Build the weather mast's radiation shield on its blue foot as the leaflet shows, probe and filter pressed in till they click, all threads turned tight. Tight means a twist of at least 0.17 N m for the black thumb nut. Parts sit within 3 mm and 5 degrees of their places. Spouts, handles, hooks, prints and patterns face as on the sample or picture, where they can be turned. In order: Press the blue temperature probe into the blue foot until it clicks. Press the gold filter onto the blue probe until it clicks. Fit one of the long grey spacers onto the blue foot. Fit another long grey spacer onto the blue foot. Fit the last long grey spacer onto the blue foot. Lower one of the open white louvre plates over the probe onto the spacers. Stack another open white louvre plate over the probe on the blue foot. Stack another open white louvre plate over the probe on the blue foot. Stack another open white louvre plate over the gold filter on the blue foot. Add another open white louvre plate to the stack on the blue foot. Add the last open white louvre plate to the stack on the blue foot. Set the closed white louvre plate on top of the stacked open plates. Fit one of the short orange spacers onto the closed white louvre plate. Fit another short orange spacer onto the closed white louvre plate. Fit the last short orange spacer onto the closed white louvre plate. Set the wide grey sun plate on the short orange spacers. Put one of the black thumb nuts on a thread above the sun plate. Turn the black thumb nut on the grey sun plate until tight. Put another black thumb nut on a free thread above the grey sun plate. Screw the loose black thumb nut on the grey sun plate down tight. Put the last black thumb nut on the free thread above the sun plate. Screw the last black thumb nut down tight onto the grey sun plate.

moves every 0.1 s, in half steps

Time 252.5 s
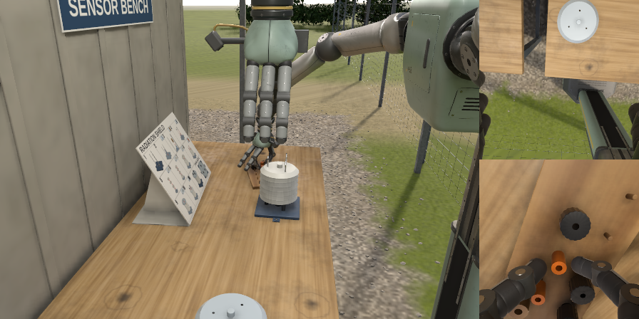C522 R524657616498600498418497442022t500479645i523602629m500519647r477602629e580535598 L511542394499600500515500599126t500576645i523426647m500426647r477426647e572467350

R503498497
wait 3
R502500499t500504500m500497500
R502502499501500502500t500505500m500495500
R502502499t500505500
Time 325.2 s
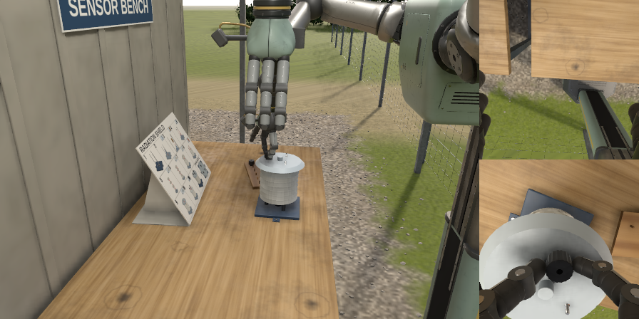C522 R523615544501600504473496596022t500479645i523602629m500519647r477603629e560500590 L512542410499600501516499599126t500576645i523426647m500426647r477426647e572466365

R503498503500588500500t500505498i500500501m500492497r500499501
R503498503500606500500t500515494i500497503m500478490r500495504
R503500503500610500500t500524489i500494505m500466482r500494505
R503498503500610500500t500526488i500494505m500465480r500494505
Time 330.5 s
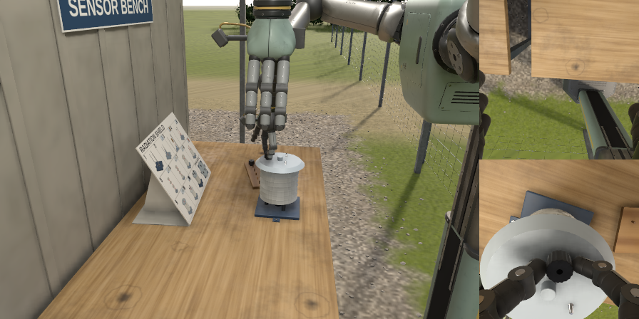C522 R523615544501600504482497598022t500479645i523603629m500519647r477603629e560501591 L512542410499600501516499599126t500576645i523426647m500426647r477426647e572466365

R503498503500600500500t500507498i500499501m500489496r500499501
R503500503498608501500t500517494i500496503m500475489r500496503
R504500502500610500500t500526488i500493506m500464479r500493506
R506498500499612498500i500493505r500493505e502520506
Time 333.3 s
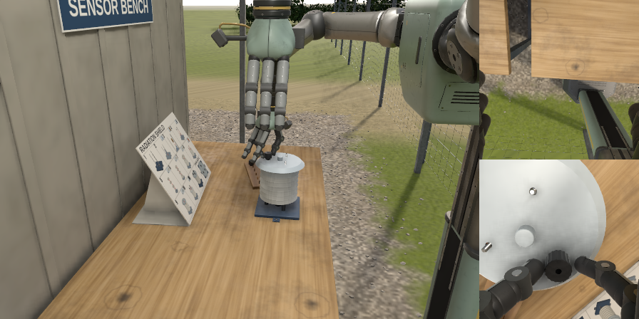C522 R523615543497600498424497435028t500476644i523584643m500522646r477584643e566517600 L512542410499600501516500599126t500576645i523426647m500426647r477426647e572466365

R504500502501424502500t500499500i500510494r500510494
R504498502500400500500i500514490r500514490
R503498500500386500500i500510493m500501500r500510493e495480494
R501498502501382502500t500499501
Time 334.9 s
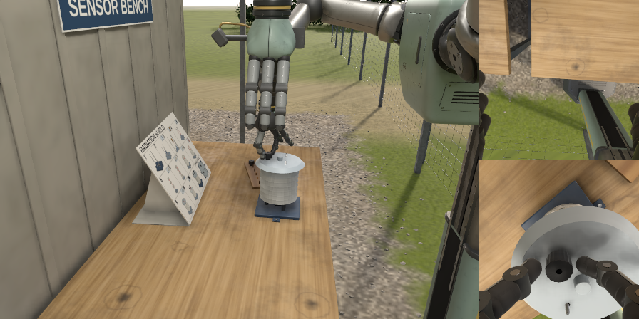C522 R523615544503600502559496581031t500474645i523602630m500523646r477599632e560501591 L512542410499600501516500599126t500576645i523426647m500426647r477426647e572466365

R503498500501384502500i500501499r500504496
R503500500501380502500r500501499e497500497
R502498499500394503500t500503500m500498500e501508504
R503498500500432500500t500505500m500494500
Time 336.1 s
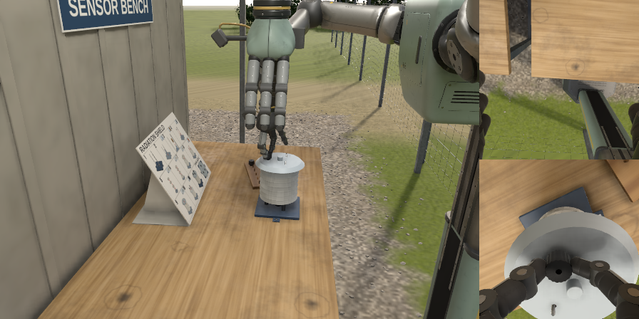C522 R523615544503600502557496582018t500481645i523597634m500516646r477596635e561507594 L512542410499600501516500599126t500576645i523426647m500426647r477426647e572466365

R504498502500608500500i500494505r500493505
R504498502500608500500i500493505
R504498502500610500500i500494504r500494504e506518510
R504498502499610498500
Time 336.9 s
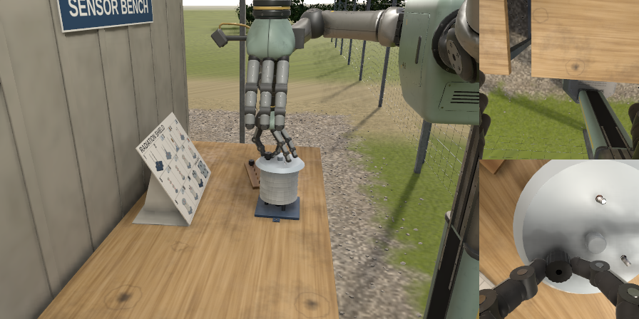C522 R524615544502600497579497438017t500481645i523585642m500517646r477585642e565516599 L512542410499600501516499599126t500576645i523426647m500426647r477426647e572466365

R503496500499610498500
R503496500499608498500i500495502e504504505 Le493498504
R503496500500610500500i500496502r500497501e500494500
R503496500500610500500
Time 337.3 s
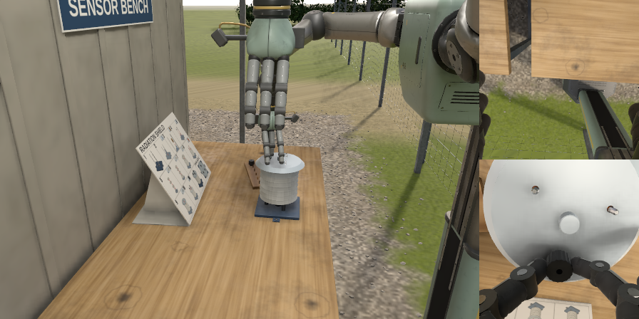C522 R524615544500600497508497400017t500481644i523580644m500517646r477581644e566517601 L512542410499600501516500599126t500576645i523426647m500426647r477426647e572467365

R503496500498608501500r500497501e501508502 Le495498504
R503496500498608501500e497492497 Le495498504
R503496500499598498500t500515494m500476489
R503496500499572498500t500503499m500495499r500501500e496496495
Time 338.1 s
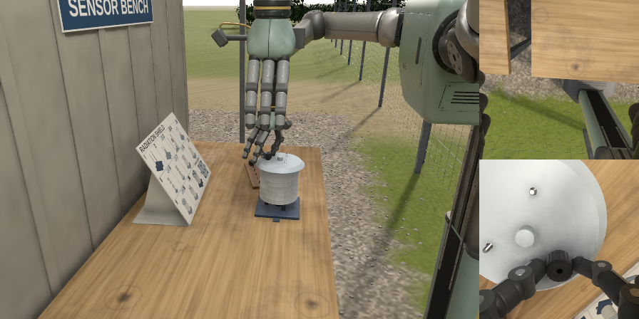C522 R524615544497600499422497438023t500479645i523579645m500520646r477580644e566517600 L512542410499600501516500599126t500576645i523426647m500426647r477426647e572467365

Rt500496500m500503500
Rt500496500
R503498500500498500500t500497500m500503500
R503498500500472500500i500511494r500511494
R503498500501438502500i500513492r500516490
R503498500500408503500i500514492m500501500r500517489
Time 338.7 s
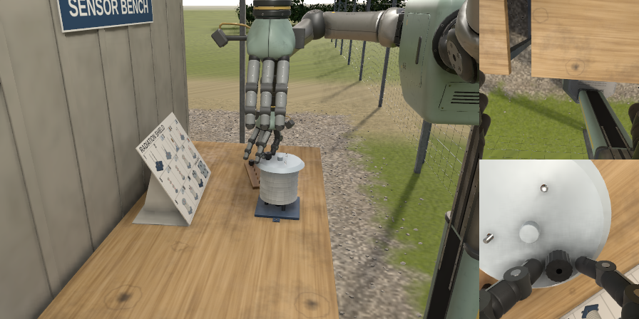C522 R524615544497600498438497422029t500475645i523587641m500523646r477588640e566517600 L512542410499600501516500599126t500576645i523426647m500426647r477426647e572467365

R503498500500392500500i500512492r500511492e497482500
R503498503500382500500i500511491r500508493
R501498502501382502500r500505495
R503500503501380502500e491478489
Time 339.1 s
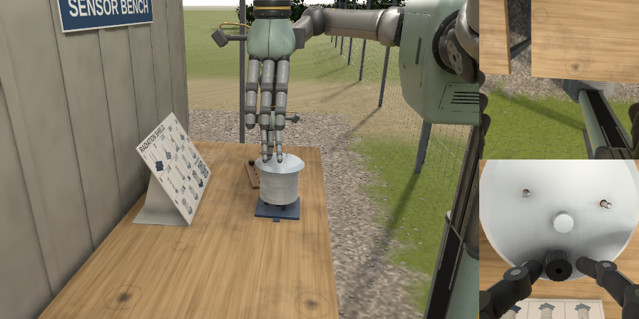C522 R524615544500600496517497402030t500475645i523598633m500523646r477600631e565513600 L512542410499600501516500599126t500576645i523426647m500426647r477426647e572467365

R504500502500382500500i500504496r500503498
R501498502501382502500i500504496
R503500500501382502500e487478482
R500498500500382500500
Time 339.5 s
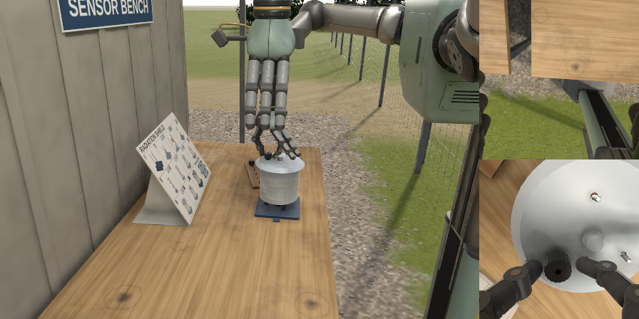C522 R524615544502600498587497451030t500475645i523597634m500523646r477603629e563508597 L512542410499600501516500599126t500576645i523426647m500426647r477426647e572466365

R501498502500380500500
R503498500500382503500e487476477
R503498500501382502500i500504496
R502498499500382500500
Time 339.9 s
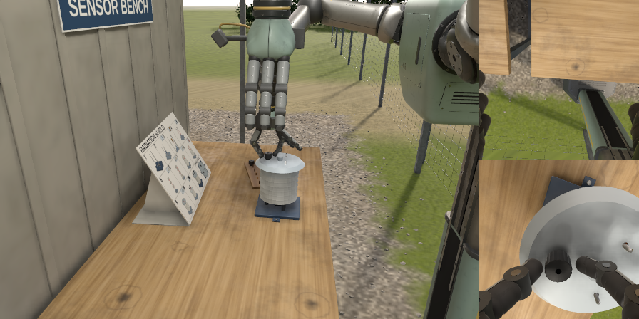C522 R524615544504600501593496537030t500475645i523597634m500523646r477603629e561503592 L512542410499600501516500599126t500576645i523426647m500426647r477426647e572467365

R500498500500382500500e492492488
R501498502500382503500
R503500500500382503500e496494493
R503498500501384502500i500504497e496504495
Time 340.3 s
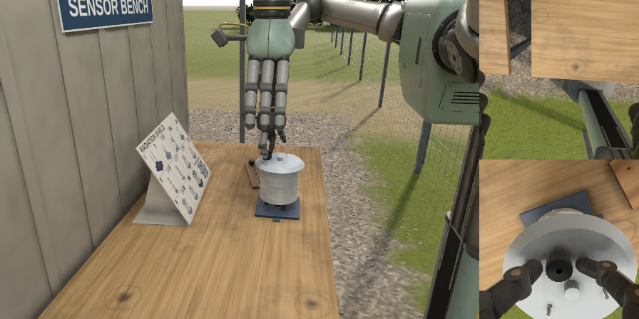C522 R523615544502600503530497595030t500475645i523597634m500523646r477603629e560500590 L512542410499600501516500599126t500576645i523426647m500426647r477426647e572467365

R503498500500384500500t500501500i500506495m500499500
R503498500500412500500t500504500m500496500
R503498500501450502500m500495500
R503500500500494500500t500504500
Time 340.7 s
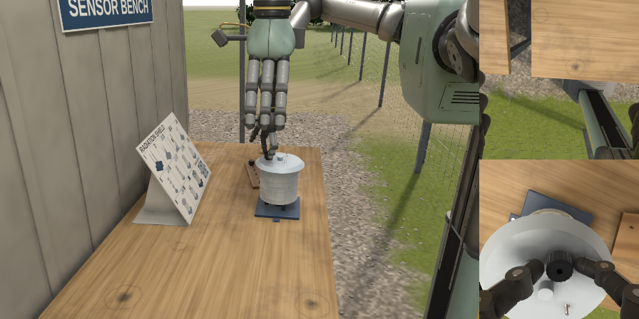C522 R523615544500600504467496594025t500478645i523602630m500520646r477603629e560499590 L512542410499600501516500599126t500576645i523426647m500426647r477426647e572467365

R501498502500528500500t500504500m500495500
R503498503500566500500t500504500m500501500
R503500503500598500500t500503499m500494498
R503500503499612498500t500518493i500497502m500472487r500497502
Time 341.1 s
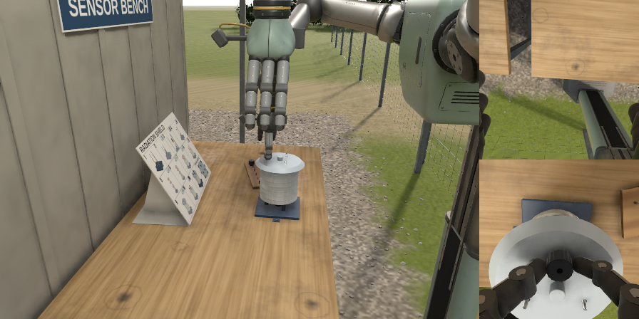C522 R523615544502600504510496599021t500480645i523603629m500519647r477603629e560502591 L512542410499600501516499599126t500576645i523426647m500426647r477426647e572467365

R503498503499618498500t500530484i500494505m500455471r500494505e504520510
R503498503500616500500t500535478i500494505m500451463r500494505
R504498502500614500500t500534480i500494505m500453466r500494505
R504498502500616500500i500494505r500494505
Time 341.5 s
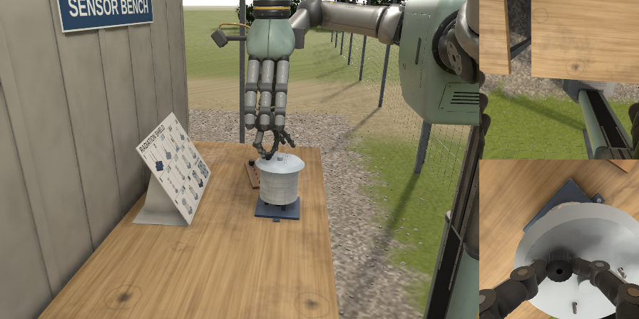C522 R523615544504600501583496556017t500482644i523597634m500516646r477597634e561507594 L512542410499600501516499599126t500576645i523426647m500426647r477426647e572467365

R504498502500618500500t500533481i500493505m500453467r500493505
R504496502500616500500i500493505r500493505e506518510
R504496502499616498500
R506498500499616498500i500495503m500454468r500495503
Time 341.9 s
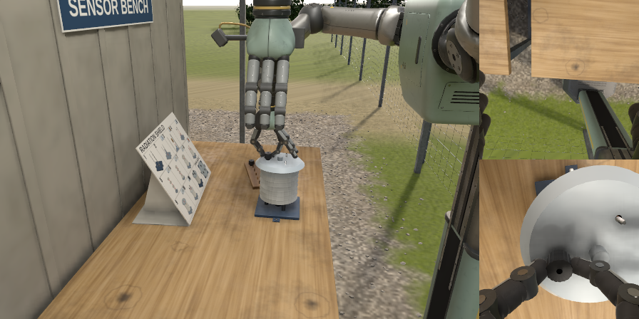C522 R523615544503600498596496472017t500482644i523589640m500517646r477589640e563512597 L512542410499600501516500599126t500576645i523426647m500426647r477426647e572466365

R506496500500616500500
R506496500500616500500e508516509 Le494500505
R504496499500618500500t500532482i500497501r500498501
R504496499500616500500i500497501r500497501
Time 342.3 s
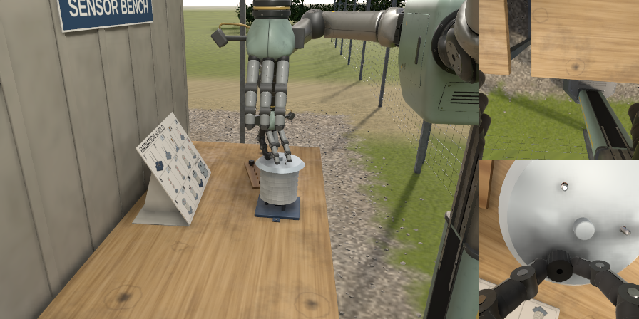C522 R524615544501600497540497408017t500482644i523585642m500517646r477585642e566517600 L512542410499600501516500599126t500576645i523426647m500426647r477426647e572467365

R504496499500612500500i500497502e507512505
R504496499497590500500i500495502r500497501e500498500 Le495498504
R503496500498558501500r500496502e497488497 Le497498503
R502496499500530500500i500498501r500495502
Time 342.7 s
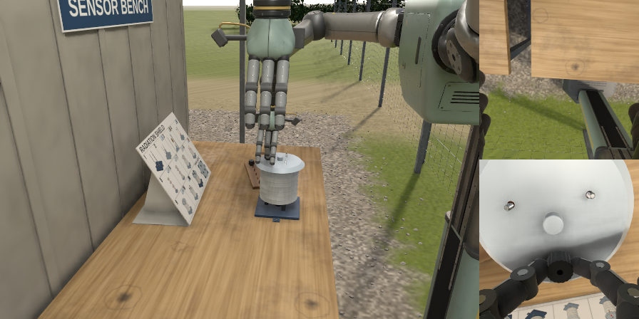C522 R524615544499600497477496403016t500482644i523580644m500517646r477582643e566517601 L512542410499600501516499599126t500576645i523426647m500426647r477426647e572467365

Ri500498501
hold
Rt500531483m500455469
hold
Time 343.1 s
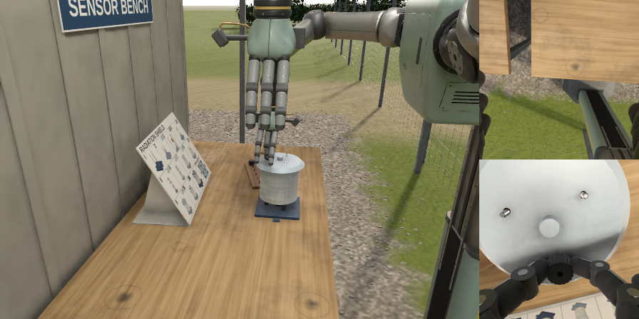C522 R524615544499600497472497404016t500482644i523578645m500516646r477577645e566517601 L512542410499600501516500599126t500576645i523426647m500426647r477426647e572466365

R498496501500514503500
R497496500500528503500
R496496501500536500500
R501498502500494500500
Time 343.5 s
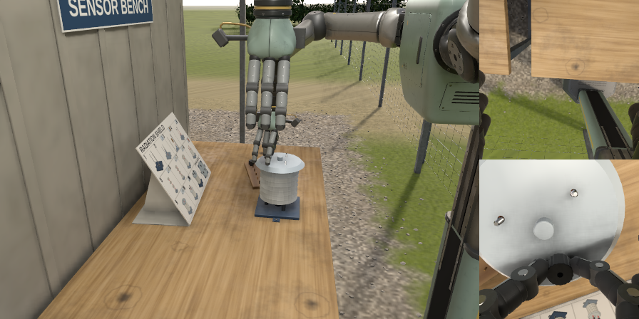C522 R524615543498600497457497410016t500483644i523578645m500516646r477577645e566518601 L513542410499600501516500599126t500576645i523426647m500426647r477426647e572466365

hold
hold
hold
hold
hold
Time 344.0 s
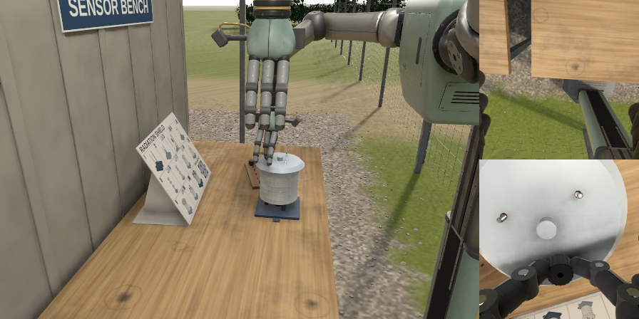C522 R525615543498600497465497406016t500483644i523578645m500516646r477577645e567518601 L512542410499600501516500599126t500576645i523426647m500426647r477426647e572466365

R500498500500494500500t500526487m500461476
R500498500500490500500t500511496m500482493
Rt500499500m500500501
R500496500m500501500
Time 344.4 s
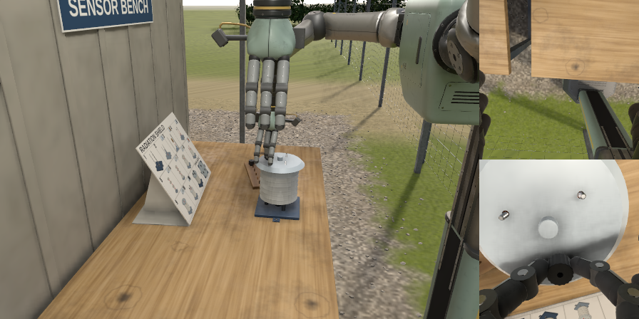C522 R525615543499600497469497405018t500482644i523578645m500517646r477577645e566518601 L512542410499600501516500599126t500576645i523426647m500426647r477426647e572466365

R501486502
R503474503500496500500t500500499m500500499
R501464513500488500500t500499499m500501499e507466508
R498464528501480502500t500495500i500506497m500505500r500506497e512454511
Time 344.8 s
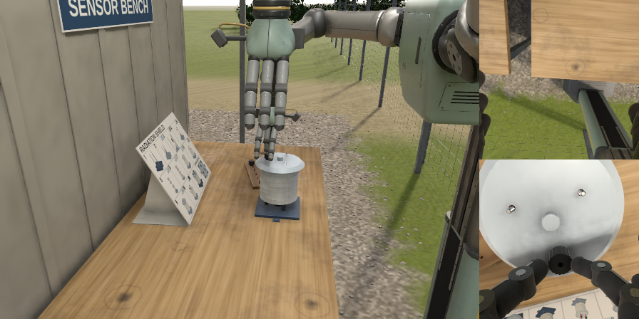C522 R524611545499600497473496404020t500481644i523578645m500519646r477577645e567514602 L512542410499600501516500599126t500576645i523426647m500426647r477426647e572466365

R495478558501468502500i500514492r500513493e525466523
R492494584500454500500t500495501i500514492r500514492e536486532
R488508598500446500500i500513491r500517490e535492528
R488516604500440500500i500512491r500514491e531496523
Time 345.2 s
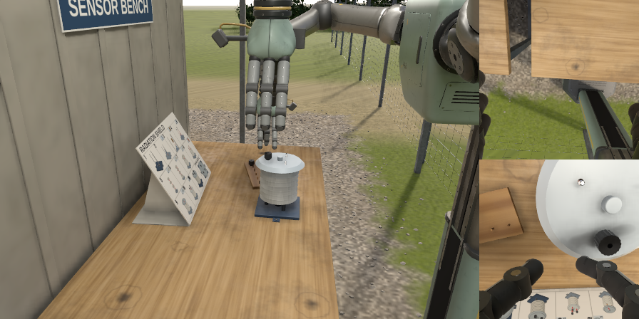C522 R522609561499600496504496400030t500476644i523591638m500523646r477592637e575509608 L513542410499600501516499599126t500576645i523426647m500426647r477426647e572467365

R485520604500434500500i500510493m500501500r500510493
R486522603501430502500i500508494r500505496
R488528598501430502500t500499500
R488532598501428502500
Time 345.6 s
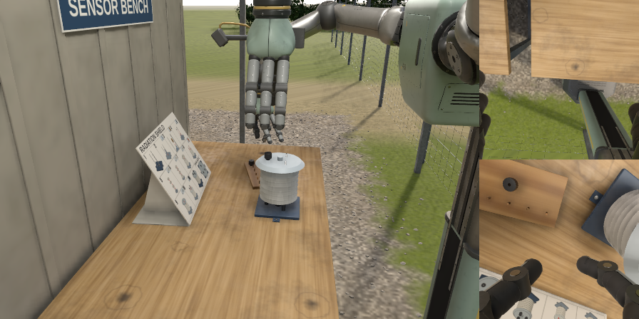C522 R519614583502600496552496415031t500475644i523602630m500524646r477602630e580510612 L512542410499600501516500599126t500576645i523426647m500426647r477426647e572467365

R488534596501428502500r500501499
R488538596501428502500
R488544593501430502500e485532492
R487548588503432503500e484544490
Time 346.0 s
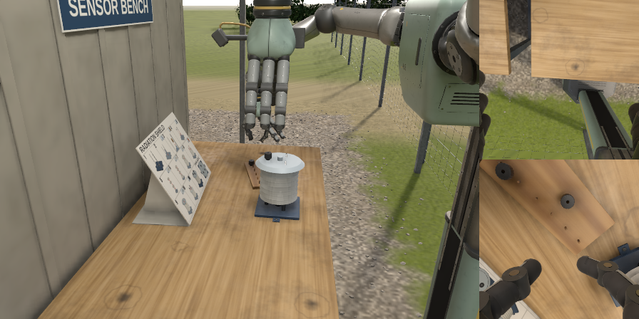C522 R515623604503600497588495453032t500474645i523602629m500524646r477602629e578514611 L512542410499600501516500599126t500576645i523426647m500426647r477426647e572467365

R490556589504432502500e476550484
R492560584503434500500e468550472
R492566576501440502500e467560468
R490566567501448502500e465568457
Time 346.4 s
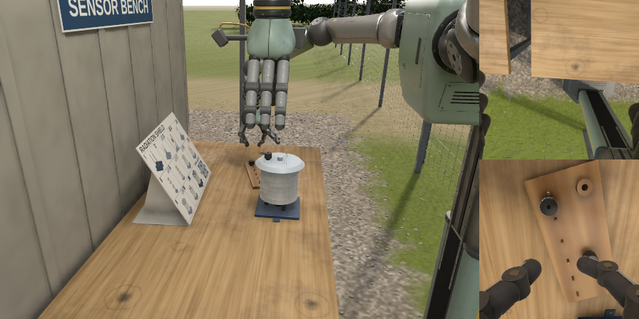C522 R513636622504600499600496499032t500474645i523602629m500524646r477603629e573525607 L512542410499600501516500599126t500576645i523426647m500426647r477426647e572467365

R494564551501458502500e463570452
R496554532501470502500e469560453
R502538517501480502500e480546465
R502524506501488502500e486532475
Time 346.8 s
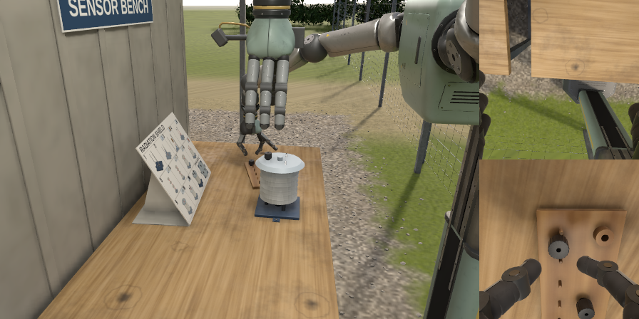C522 R512649631504600500597496524032t500474645i523602629m500524646r477603629e567537598 L512542410499600500516500599126t500576645i523426647m500426647r477426647e572467365

R501508502e494516484
Re494508490
R504498499501500502500
hold
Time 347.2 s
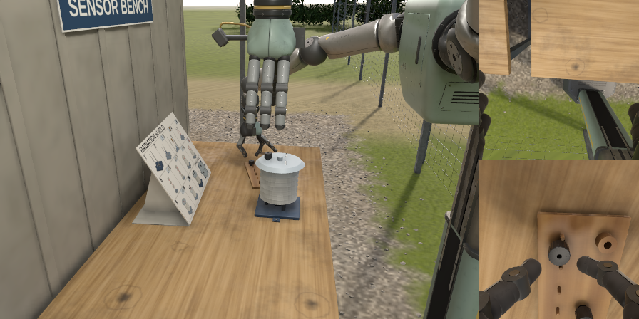C522 R512650631504600500597496526032t500474645i523602629m500524646r477603629e567538598 L512542410499600501516500599126t500576645i523426647m500426647r477426647e572467365

hold
hold
hold
R505496496
hold
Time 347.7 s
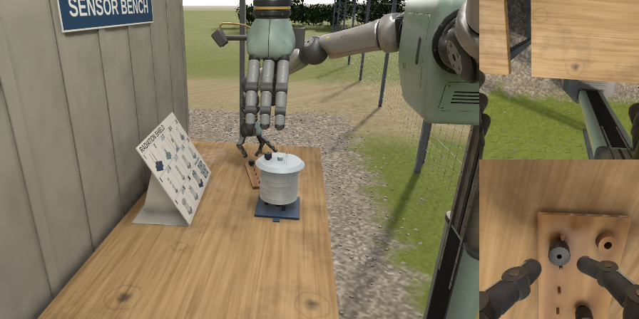C522 R512650631503600501597497526032t500474645i523602629m500524646r477603629e567538598 L512542410499600501516500599126t500576645i523426647m500426647r477426647e572467365

R505498496
hold
hold
hold
R506506498
